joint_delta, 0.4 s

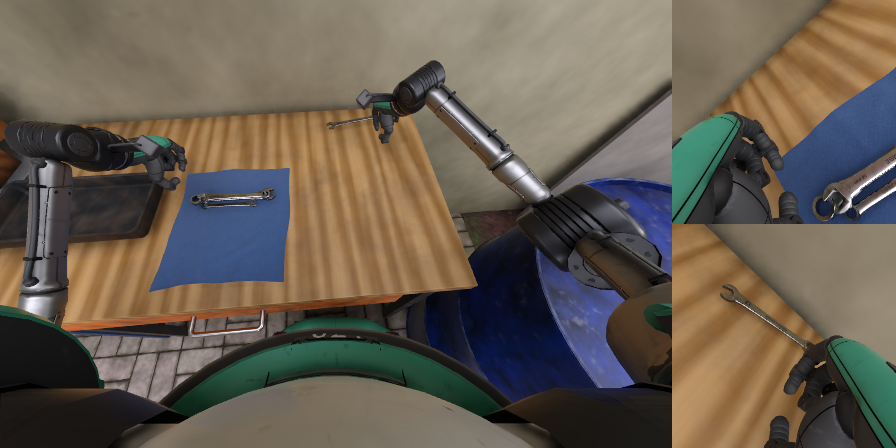R joints 57 26 -49 79 35 -66 25, 643 -122 852, 0 -1 -100, 98 21 0, 12, tips 17 28 107, 18 66 108, 6 43 74, -10 40 66, -22 39 60. L joints 5 34 14 119 36 -83 6, 467 360 879, 0 0 -100, -100 0 0, 11, tips 17 -28 107, 18 -66 108, 7 -43 74, -10 -41 66, -22 -39 59. Torso joints 250. Base. Head 0 54. Camera 121 0 1284, 48 0 -88, 0 -100 0

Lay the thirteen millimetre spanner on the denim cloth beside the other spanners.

R500500500501500500500499t500500500i500500500m500500500r500500500l501500499 L500500500501499500501499t500501500i500501500m500500500r500500500l500500500 B500500581
